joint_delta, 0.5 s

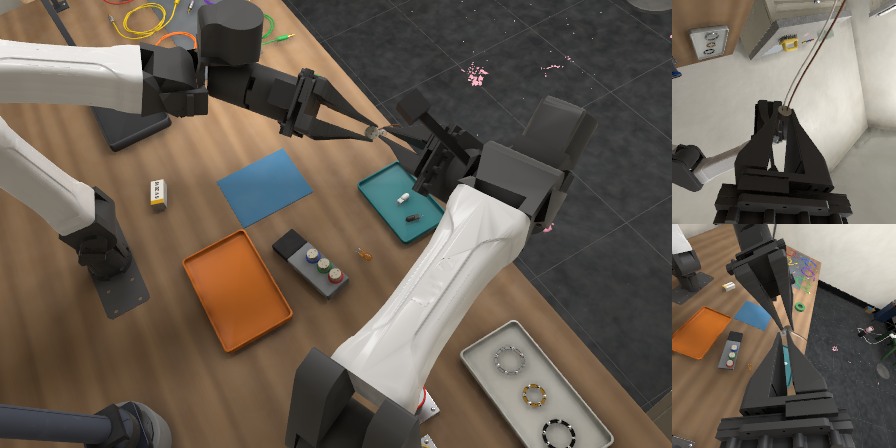R joints 24 42 46 61 27 94, 451 57 272, -14 91 -40, 82 33 46, 8. L joints 15 -12 126 -6 57 -43, 455 123 219, 63 -73 -25, 72 44 54, 16. Camera 225 -341 796, 18 52 -83, 86 -49 -12

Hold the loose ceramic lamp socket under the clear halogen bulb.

R508500521474503530497 L502495500498502505497
